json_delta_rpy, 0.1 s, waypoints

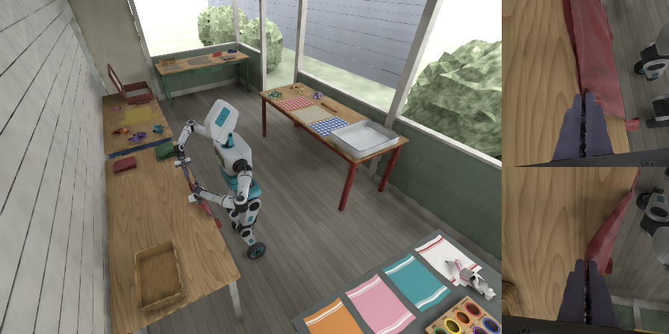R 396 -130 205, 1 51 -86, -100 -1 -2, 3. L 393 149 205, 2 -51 -86, -100 -1 -2, 3. Base. Camera 518 1421 1506, -31 -71 -64, -90 44 -5

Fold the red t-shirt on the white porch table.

{"right": {"position": {"x": 31.6, "y": 0.3, "z": -27.4}, "rotation": {"roll": 1.0, "pitch": 0.7, "yaw": -0.2}, "grip": 0.04}, "left": {"position": {"x": 31.1, "y": 0.9, "z": -27.3}, "rotation": {"roll": 1.0, "pitch": -1.6, "yaw": 0.3}, "grip": 0.00}}
